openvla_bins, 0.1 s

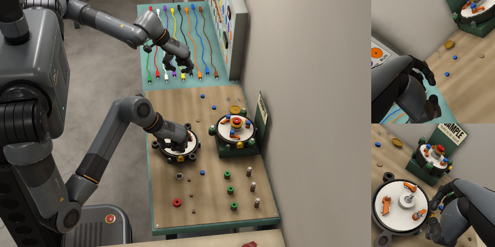R -35 76 1386, 0 67 74, 100 -2 2, 4, tips 17 31 108, 25 61 109, 6 44 74, -13 40 66. L -25 -191 1589, -1 68 74, -100 -2 0, 8, tips 17 -29 108, 25 -64 109, 6 -44 75, -13 -40 66. Base. Camera 1148, 1 -67 -74

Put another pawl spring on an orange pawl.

130 137 113 128 127 127 11 128 128 128 128 128 128 128 128 128 128 128 128 146 134 129 128 136 136 20 128 128 128 128 128 128 128 128 128 128 128 128 128 128 128
